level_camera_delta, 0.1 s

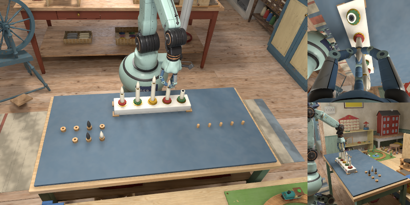R 124 743 920, 0 100 0, -58 0 -81, 13, tips 0 -14 146, 13 8 146, -12 7 147. Base. Camera 913, 4 69 72, 100 -6 0

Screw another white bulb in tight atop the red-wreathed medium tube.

R501500499500519500487t500509496i489493493m512492493
